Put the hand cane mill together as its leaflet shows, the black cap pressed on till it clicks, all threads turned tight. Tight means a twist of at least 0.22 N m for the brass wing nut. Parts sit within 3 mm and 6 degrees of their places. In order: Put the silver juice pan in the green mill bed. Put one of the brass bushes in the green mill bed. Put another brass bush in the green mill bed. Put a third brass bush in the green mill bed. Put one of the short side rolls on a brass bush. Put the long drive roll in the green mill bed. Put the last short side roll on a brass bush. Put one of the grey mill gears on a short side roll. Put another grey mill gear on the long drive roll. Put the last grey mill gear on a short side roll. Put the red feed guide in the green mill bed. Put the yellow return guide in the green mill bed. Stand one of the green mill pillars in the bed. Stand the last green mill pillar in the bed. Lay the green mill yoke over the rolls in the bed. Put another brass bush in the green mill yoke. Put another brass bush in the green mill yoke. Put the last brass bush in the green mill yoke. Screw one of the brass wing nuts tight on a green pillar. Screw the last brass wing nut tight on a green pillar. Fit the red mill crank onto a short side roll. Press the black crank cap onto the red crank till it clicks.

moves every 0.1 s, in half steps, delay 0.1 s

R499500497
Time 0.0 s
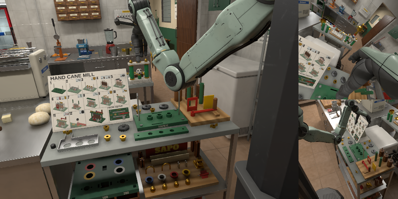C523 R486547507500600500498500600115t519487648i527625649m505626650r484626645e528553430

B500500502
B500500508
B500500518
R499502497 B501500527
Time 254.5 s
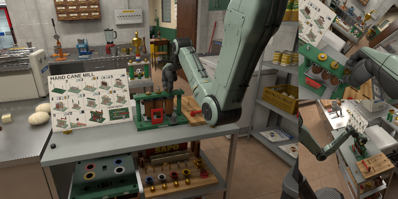C523 R522588496498600499479500598020t519535648i531574650m508575649r487552567e555571394

Rt500501500i500500501m500499500
Rt500499500i500501500m500501500
hold
Rt500500499i500502500m500502500
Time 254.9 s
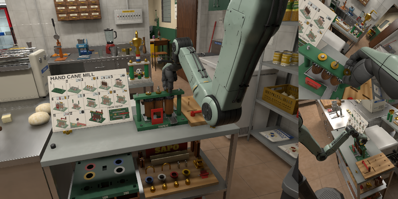C523 R522588496498600500479500598023t519533649i531574650m508576650r487552567e555571394

Ri500503500m500502500
Rt501496500i500507500m500507500r500500501
Rt501495500i500510500m500508500r500498505
Ri500510500m500508500r500499506
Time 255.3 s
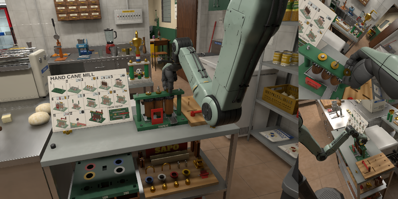C523 R522588496498600500479500598026t519532648i531576650m508578649r487552567e555571394

Rt500499501i500508501m500506501r500499506
R500498500i500501500m501504501r500499506
R500490500t500502500i500498500m501503502r500498505
R500484500i500496500m500499501r500498505
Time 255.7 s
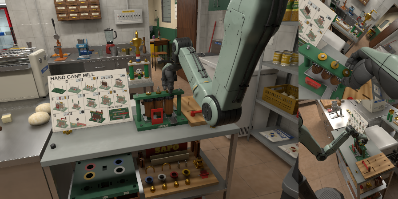C523 R522588496498600499479500598039t519528649i531587650m508586649r487550575e554571394

R500484500m500497500
R500488500
hold
hold
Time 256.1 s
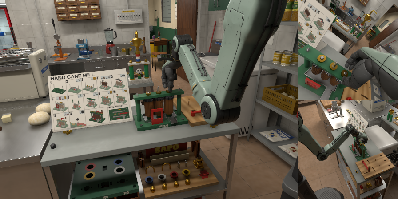C523 R523585496498600499479500598034t520530648i531583650m508584650r487548580e554570396

hold
Rt500498501i500502501m500499500
Rt499490502i498513502m499489493
Rt499476502i496524502m498477475
Rt500466500i492535499m499471453
Rt501472499i493529497m500481451
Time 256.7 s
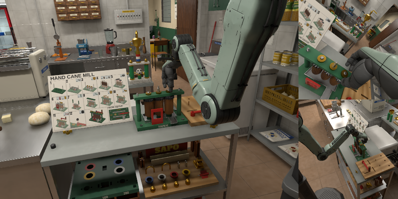C523 R523585496498600499479500598044t519520650i529595652m507572641r487548580e554570396

Rt501479497i493518496m501493470
Rm501498489
Rm501500494
hold
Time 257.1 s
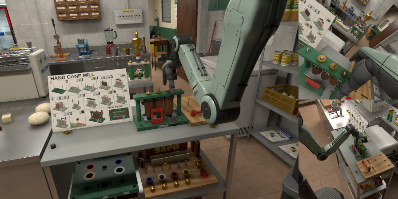C523 R522585496498600499479500598080t520489648i520624649m507552594r487548580e554570396

R492498498500498500500t500507501i500496501
R481494496502494501500t500511501i500493501
R461494491504488500500t500513501i500490501
R439496486506480501500t500512500i500490500
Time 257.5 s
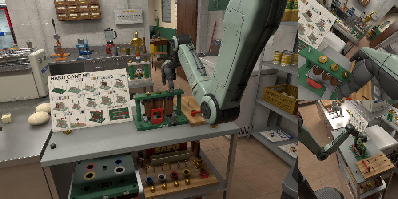C523 R521585496498600500477500597074t520494649i520620650m508553589r487548580e554570396

R420498482507472500500t500511500i500490500
R407500481509468501500t500511500i500490500
R401500480511466502500t500511500i500490500
R399500479511464502500t500512500i500489500
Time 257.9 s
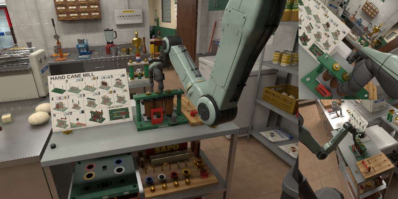C523 R504584492498600505459495591053t520508649i520608650m508553589r487548580e551570395

R400500477510464499500i500489500
R400500477510466499500t499500500i500497500
R399500479510466499500t500505500i500492500m500500498r500500498
R399500479510466499500t499500500i500498500m499500500r500500501
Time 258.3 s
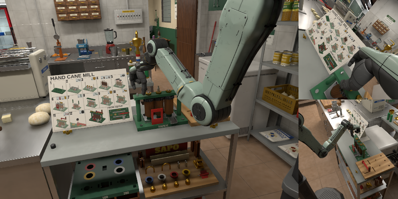C523 R481584488497599512436489576036t520518649i520595650m508553589r487548580e546569396

R399500479510466499500t500501500r500500501
R401500480511466497500t500508499i500492499m500500499r500500499
R401500480511466497500t500501500i499499500m500500501r499500500
R399500479511466497500t500504500i500496500m501500500r500500499
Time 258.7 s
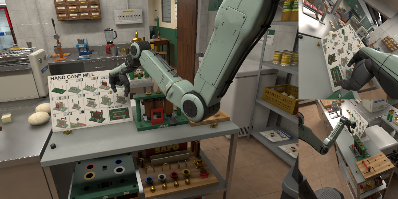C523 R459584483496598519418486555033t519520649i520592650m507553589r487548580e538567399

R400500477512466495500t500497500i500503500m500500501r500500501
R399500479512466495500i500502500
R401500480510466494500
R401500480511466493500
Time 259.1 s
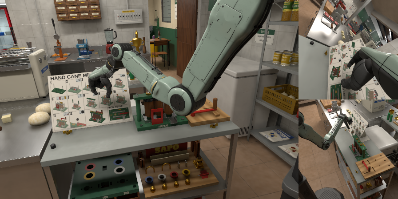C523 R436584479494596526406486531031t519522648i520591650m508552589r487548580e527562403

R401500480511466493500
R401502480511466493500
R401504480511468493500
R404510479511470493500
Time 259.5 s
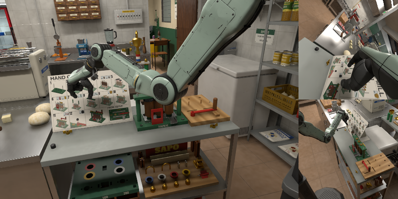C523 R414585474494594533400492504032t519521648i520592650m508553589r487548580e513554408

R413520482511472493500
R427532486508476493500
R449536489506482497500
R475532495503490499500
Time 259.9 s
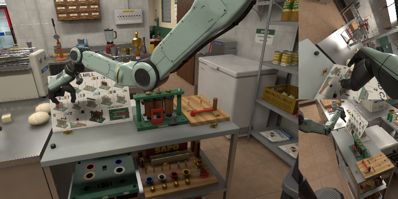C523 R394589470493592538401499483032t519521648i520592650m508553589r487548580e499542411

R493522500
R499510502
R502502501502500501500
hold
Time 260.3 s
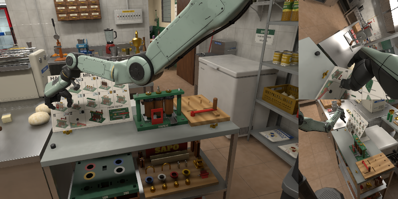C523 R391594470492592539402500479032t519521648i520592650m508553589r487548580e496539412

hold
R500504500
R500516500e500514500
R500532500e500532500
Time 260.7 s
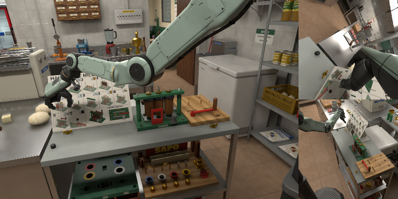C523 R391595470491591540402500479032t519521648i520592650m508553589r487548580e497539412

R500544500e500542500
R500552500e500542500
R500546500e500540500
R500540500e500538500
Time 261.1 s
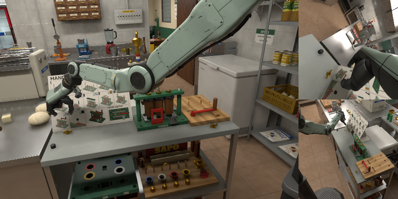C523 R391604470491591540402500479032t519521648i520592650m508553589r487548580e497547412

R500534500e499538502
R500536500e500540500
R500538500e500540500
R500530500e500540500
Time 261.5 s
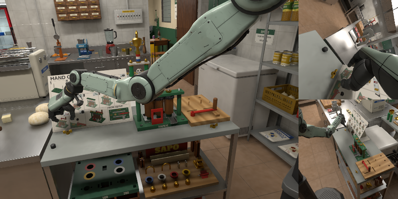C523 R391613470491591540402500479032t519521648i520592650m508553589r487548580e497556412

R500514500e500528500
hold
hold
hold
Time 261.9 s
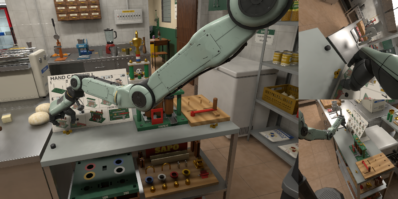C523 R391617470491591540402500479032t519521648i520592650m508553589r487548580e497562412

hold
R502510501
R502516501
R500514500
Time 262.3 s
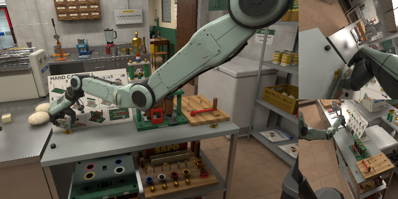C523 R391618470491591540402500479032t519521648i520592650m508553589r487548580e497562412

R500510500
hold
hold
R500500500
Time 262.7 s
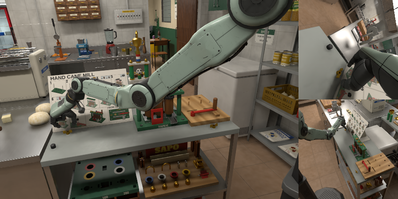C523 R391620470492591540402500479032t519521648i520592650m508553589r487548580e497562412

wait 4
R500512500
R500524500
R500532500
R499534502499500502500
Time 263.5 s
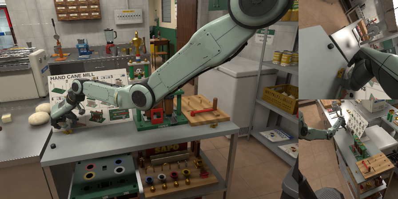C523 R391623470492591540402500479032t519521648i520592650m508553589r487548580e496561412

R502530501
R502520501
R500510500
hold
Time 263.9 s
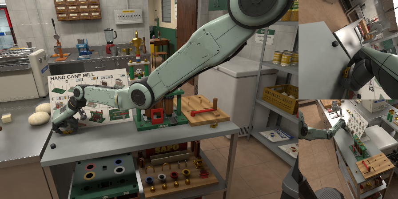C523 R391629470491591539402500479032t519521648i520592650m508553589r487548580e496561413

hold
Rt501504500i500497500
Rt501505500i500496500
Ri500496500
Rt501504500i500496500
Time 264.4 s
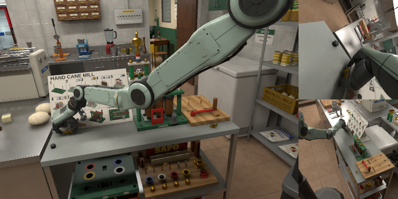C523 R391629470491591540402500479029t519522648i520590650m508553589r487548580e496560413

Rt500504500i500496500
Ri500496500
Rt500504500i500496500
Rt501502500i500497500
R500502500t501507499i501493499m500500497r500500497
Rt502511498i502488498m500500496r500500496
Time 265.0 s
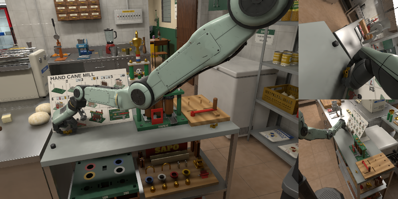C523 R391629470491591540402499479024t519526649i520586650m508552589r487548580e496560413

Rt502512498
Rt501513497i501487497m500500496r500500497
R504496500498502499500m500500496r500500497
R511486502498504499500t501513498r500500497
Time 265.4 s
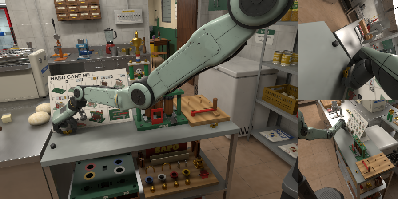C523 R391629470491591539402499479022t519527648i520585650m508553584r487549575e496560413

R524474507497510501500t501512498i501488498m500500496r500501497
R543468509497516501500t502513498i502487498m500500496r500501497
R560464512496522500500t501512498i501489498r500501497
R572460516496528500500t501513497i502487497m500501497r500501497
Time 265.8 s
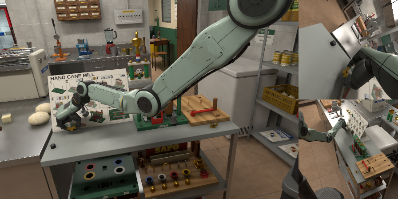C523 R398624471494592538401499488022t519527648i520585650m508553579r487549571e501567410

R578458517496532500500r500501497
R579458515496532500500m500501498r500501498
R580456518497532498500t501513498r500501498
R581456519497534498500
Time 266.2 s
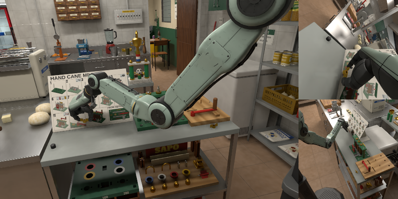C523 R416614475502594535401498511023t519527648i520584650m508554576r487551568e512576406

R582456517497534498500
R582456517498534496500
R580454518498534496500
R581456516500532496500
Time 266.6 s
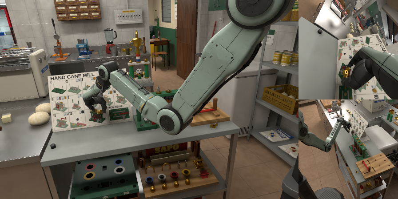C523 R435604478511594531407499536023t519527649i520584650m508554576r486551567e519581404

R582456517500534496500
R582456517500534496500
R580454518503532495500
R581456519503532495500
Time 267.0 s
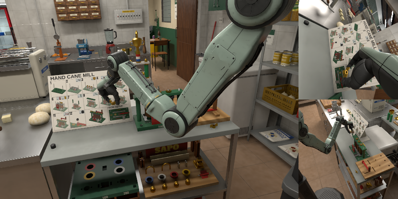C523 R453594482520594528419500558023t519527649i520584650m508554576r486551567e524583403

R580458518503534495500
R578458517503532495500
R574460515503530495500
R565464515504528493500
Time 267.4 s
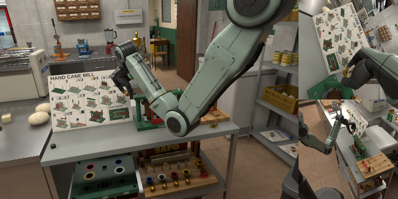C523 R471585485528593524435500576023t519527649i520584650m508554576r486551567e526584404

R553476512503522495500
R532494509502514497500
R516506505502506497500t500512498i501490498
R503510502t500511498i501491498
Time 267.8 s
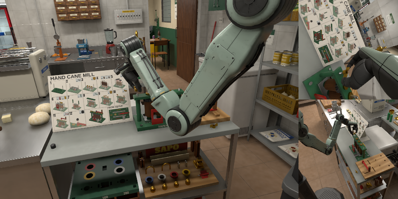C523 R481582487533592521447500585023t519527649i520584650m508554576r486551567e527584405

R500510500t500507499i501495499
Rt501506499m500500501r500500501
Rm500500502r500500502
hold
